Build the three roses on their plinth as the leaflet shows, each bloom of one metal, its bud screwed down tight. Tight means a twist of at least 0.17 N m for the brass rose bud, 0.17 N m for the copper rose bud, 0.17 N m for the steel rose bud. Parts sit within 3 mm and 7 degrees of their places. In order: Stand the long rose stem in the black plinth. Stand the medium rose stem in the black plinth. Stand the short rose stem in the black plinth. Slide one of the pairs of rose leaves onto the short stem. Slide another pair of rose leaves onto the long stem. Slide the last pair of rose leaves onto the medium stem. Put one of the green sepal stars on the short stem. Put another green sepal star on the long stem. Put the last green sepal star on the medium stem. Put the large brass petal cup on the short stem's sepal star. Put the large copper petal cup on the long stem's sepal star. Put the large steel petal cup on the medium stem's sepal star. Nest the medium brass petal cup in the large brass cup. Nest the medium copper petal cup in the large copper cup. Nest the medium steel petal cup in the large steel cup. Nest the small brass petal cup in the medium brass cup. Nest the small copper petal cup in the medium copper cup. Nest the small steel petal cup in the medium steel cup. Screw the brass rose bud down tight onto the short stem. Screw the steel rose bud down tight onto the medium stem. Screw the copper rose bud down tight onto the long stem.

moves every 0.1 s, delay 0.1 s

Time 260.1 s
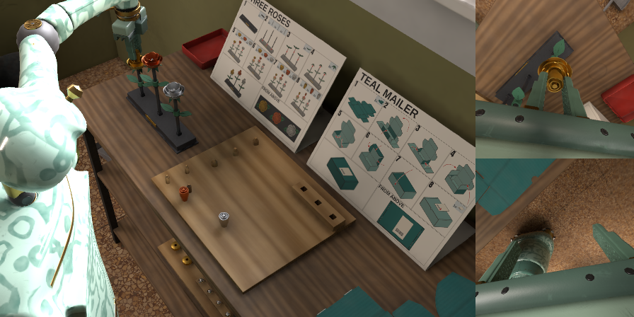C546 R546725315501600500516500401110e488682271 L427737579500600501537499593023e387681519

L501499500500548500500
L500499500500555500500e500504500
L500499500501556500500
L500499500501555500500
L500499500501555501500
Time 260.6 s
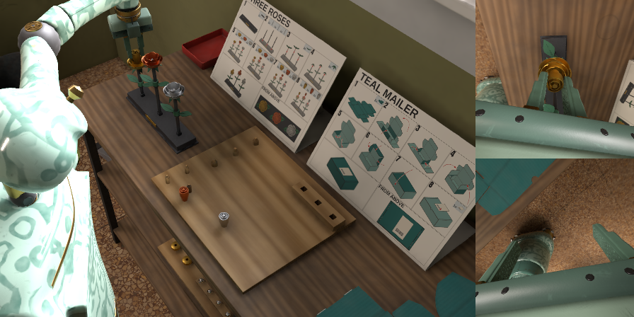C546 R546725315501600500516500401110e488682271 L428737579500600501596500528023e388682519

L500499500500556501500e500505500
L499499500500556501500
L499499500500556500500
L499500500501556500500
Re500500501 L499499500501556501500e500505500
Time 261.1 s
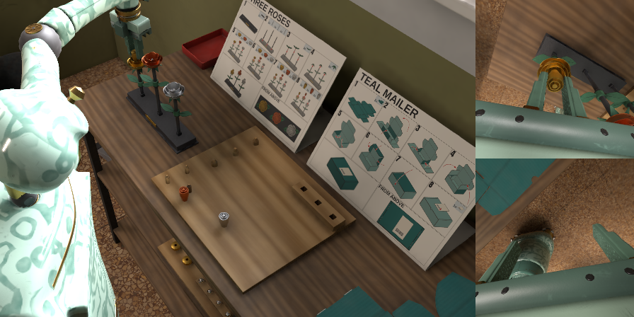C546 R546725315501600500516500401110e488683271 L428737579501600500572500430023e388684519

L500499500501556501500
L500499501501556501500
L499499500501555501500
L500499500501556501500e501505499
L500499500501556500500
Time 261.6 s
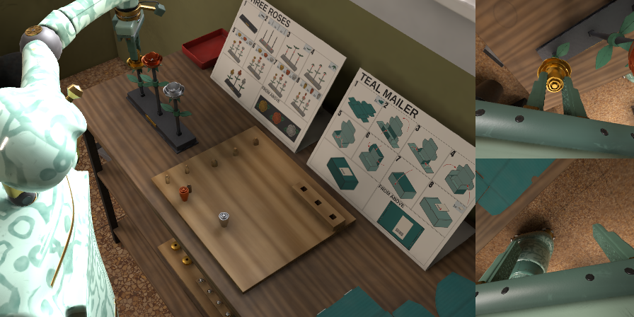C546 R546725315500600500516500401110e488683272 L428737579500600501477501403023e388685519

L500499500500556500500
L500499500500556500500
L500499500501556500500e501505500
L499499500501557500500
L499499500501556500500
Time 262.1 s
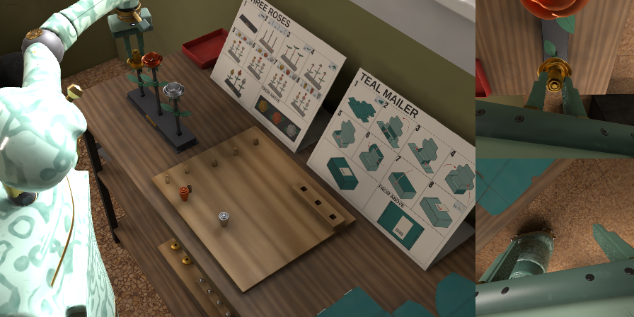C546 R546725315500600500516500401110e488682271 L428737579500600500404500471023e388687519

L499500500500556501500
L500500500500556501500e502505499
L499500500500552501500
L499499500501532500500
L499499500501512500500
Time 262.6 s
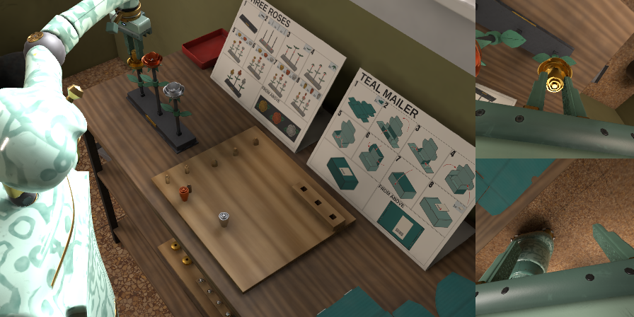C546 R546725315500600500516500401110e488683271 L428737579500600500423500564023e389689519

hold
hold
hold
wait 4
L499499501500492500512
L499498501500482500500
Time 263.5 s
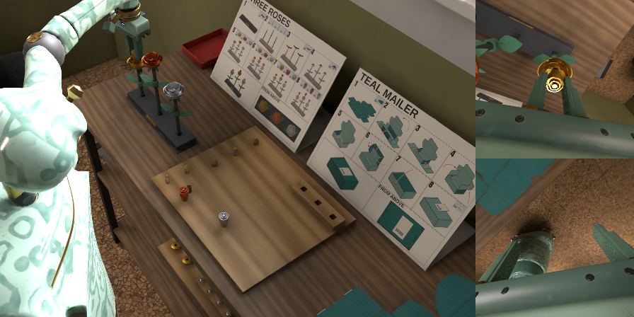C546 R546725315500600500516500401110e488683271 L428737579500600501425500566023e389689518

L500498500500466500500
L500499499500452500500
L500500500500446500500e499498499
L500500500500445499500
L500500500500444499500
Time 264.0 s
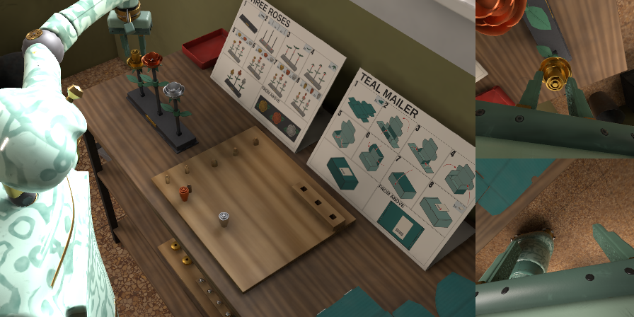C546 R546725315500600500516500401110e488683271 L428737579500600501400500495035e389688519

L499499500500444500500e499498499
L500499500500444500500
L500500500500444500500
L500500499500444500500
L500499499500444499500e500499500
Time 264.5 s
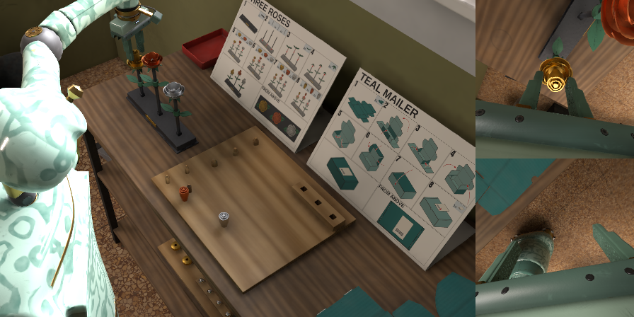C546 R546725315500600500516500401110e488683271 L428737579500600501455501411035e388686519

L500499500500445499500
L499500500500445499500
L499500500500444499500
L500500500499444499500e500498499
L500500499499444499500
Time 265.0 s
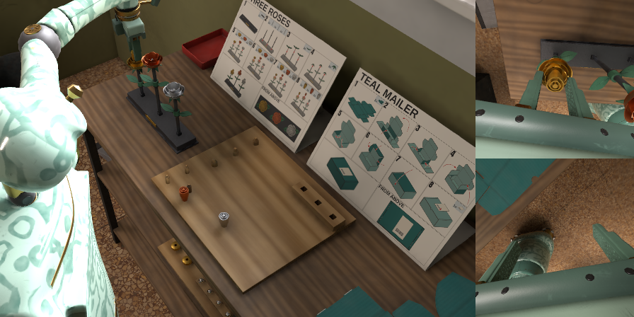C546 R546725315500600500516500401110e488683271 L428737579500600501554501416035e387684518

L500499500500444500500
L499499500500444500500e499498500
L500499500500445499500
L500500500500444499500
L500500499500444499500
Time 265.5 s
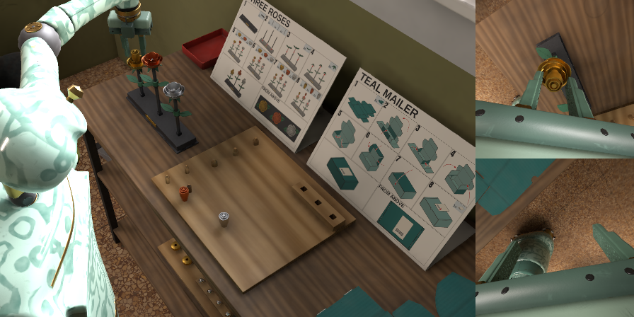C546 R546725315501600500516500401110e488683271 L428737579500600501600500505035e388683519

L499500499500444499500e499500501
L499499500500444499500
L500499500500444499500
L500500500500449500500
L500500500500468500500
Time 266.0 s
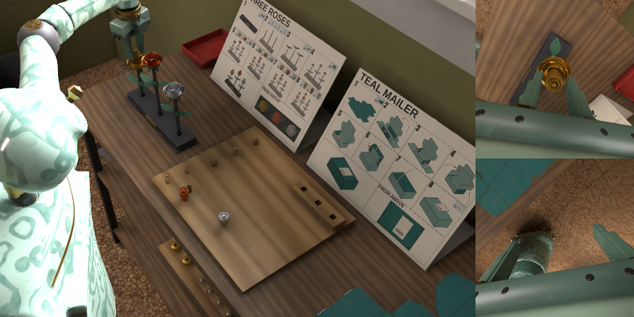C546 R546725315501600500516500401110e488683271 L428737579500600501547499588035e388681519

hold
hold
hold
L499499499500508500465
L498500499500518500500
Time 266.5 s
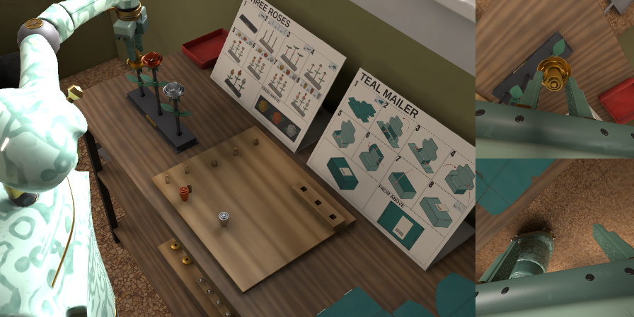C546 R546725315501600500516500401110e488683271 L428737579499600501530499595035e388681519

Re499500500 L498500500500534500500e499505500
L499500500499548500500
L499500500499555501500
L499500499500556501500
L499500500500556501500e500504501
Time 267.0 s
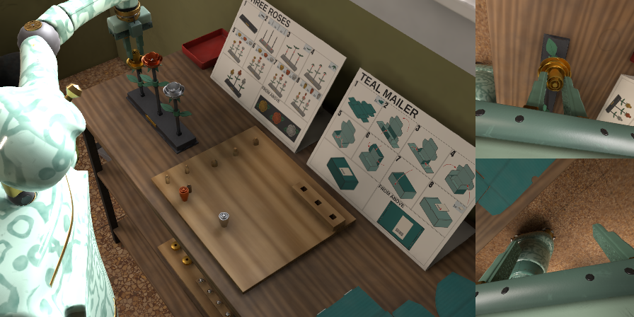C546 R546725315500600500516500401110e488683272 L427737579500600501588500547024e388682519

L499500500500556501500
L499500500500555501500
L499500500500556501500
L499500500500556501500e501504501
Re500497500 L499500500500556502500
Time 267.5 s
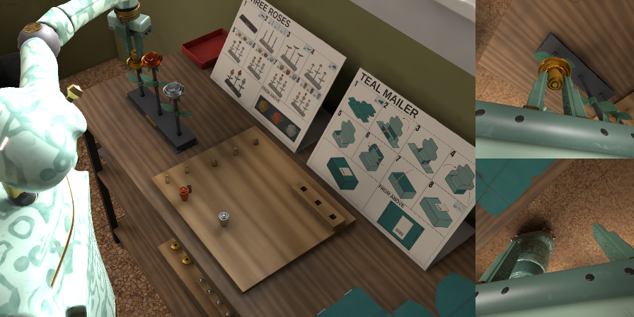C546 R546725315501600500516500401110e488683272 L427737579500600500585500447024e387683518

L499500500501555502500e501505500
L499500500501556501500
L499500500501556501500
L500500501500555501500
Re500500501 L499500501500556501500e501504500
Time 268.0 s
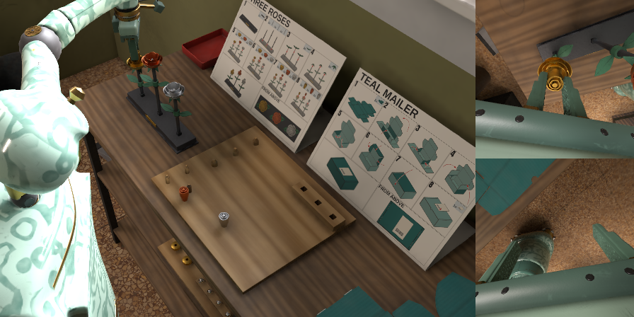C546 R546725315501600500516500401110e488683271 L427737579500600501497501400024e388685518

L499500500501556501500
L499500500501556501500
L499500500500555501500
L500500500500556501500e501505499
L499500500500556501500
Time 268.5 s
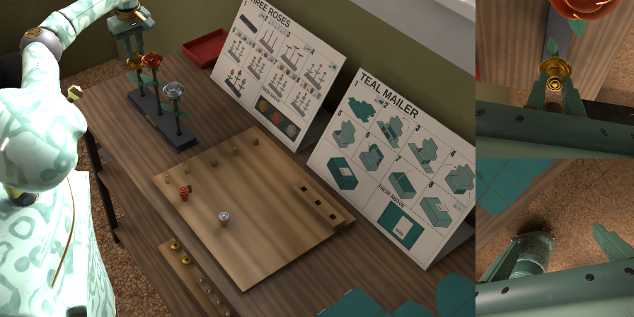C546 R546725315500600500516500401110e488683271 L427737579500600501412500453024e388686518

L499500500500555501500
L499500500500555501500e501505499
L499500500500556501500
L499500500500552501500
L499500500500533501500
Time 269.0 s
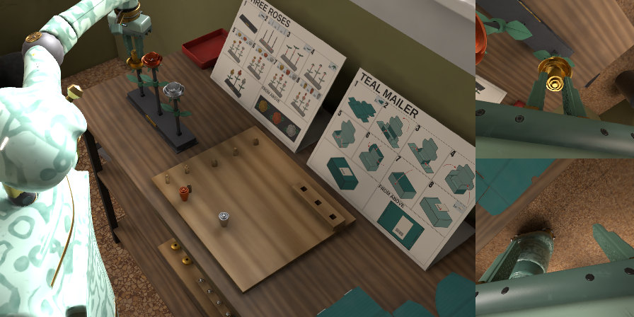C546 R546725315500600500516500401110e488683271 L428737579501600501414500552024e388689518

hold
hold
hold
L499500500500492501512
L499499500500482501500
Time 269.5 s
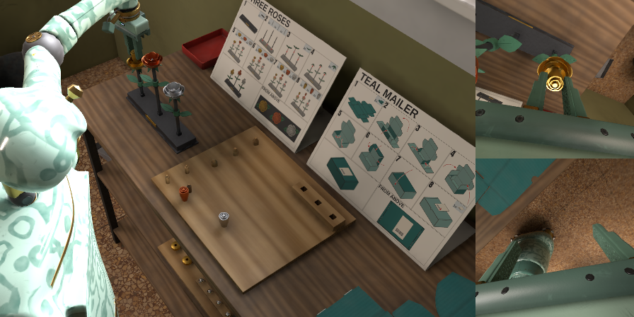C546 R546725315500600500516500401110e488683272 L427737579501600501425500566024e388689518

L499499500500466500500e499500499
L500499500500452500500
L499500500500446500500
L500499500500444500500e500498499
L500499499500444499500
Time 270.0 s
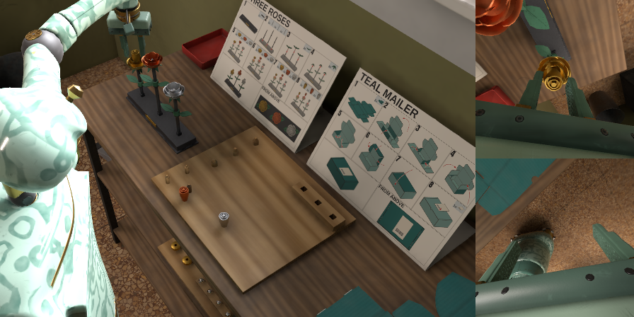C546 R546725315500600500516500401110e488683271 L427737579499600501400500495036e388688518

L500500499500444499500
L499500500500444500500
L500499500500445500500e501498500
L500500500500445500500
L500500500500444499500
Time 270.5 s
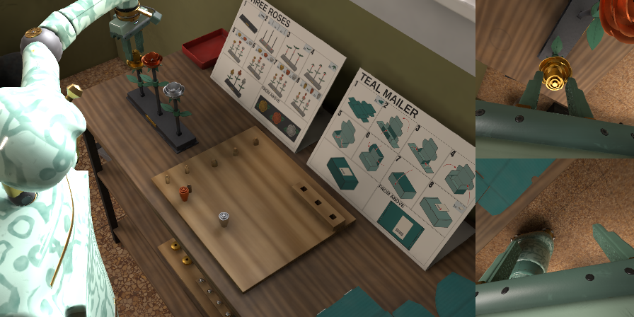C546 R546725315500600500516500401110e488682272 L427737579499600501454501411036e388686518

L500500500500444500500
L500499499500444500500e500499499
L500499499500444499500
L499500500500445499500
L499500500500444500500
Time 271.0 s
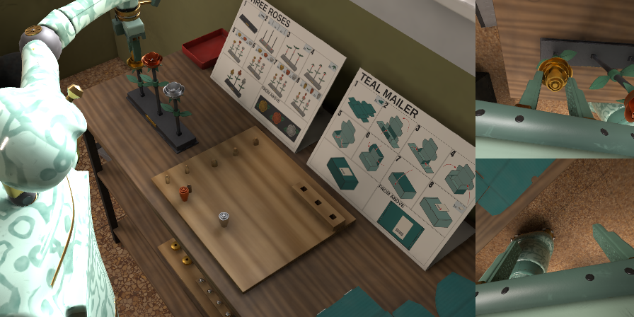C546 R546725315500600500516500401110e488683272 L427737579499600501554501416036e388685518

L500500500500444499500
L500500500500444499500e499498500
L500500499500444499500
L500499500500444500500
L499499500500444500500e500499501
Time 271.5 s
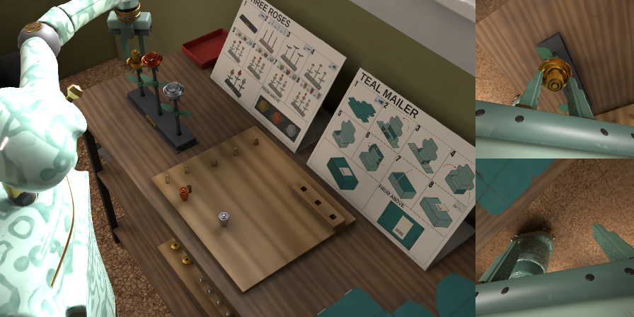C546 R546725315500600500516500401110e488683271 L427737579500600501600500504036e388683519

L500500500500444499500
L500500500500445499500
L499500500500444500500
L500499499501448500500e498499500
L500499499501467499500
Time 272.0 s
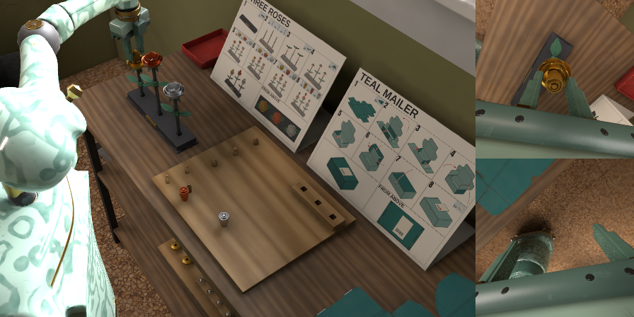C546 R546725315501600500516500401110e488683272 L427737579499600501546500589036e388681519

L499500500500489499500
hold
hold
L500499500500500500500
hold
L500499499500504500465
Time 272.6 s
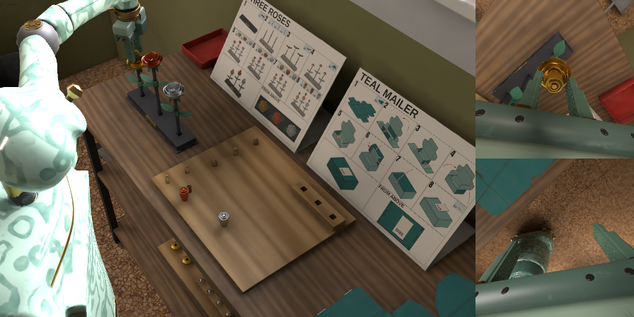C546 R546725315500600500516500401110e488683272 L427737579500600501529499596036e387681519

L500500499500512500500
L500500500500525500500
L500500500500541501500
L500500500500552501500
L500500500500556500500e499505500
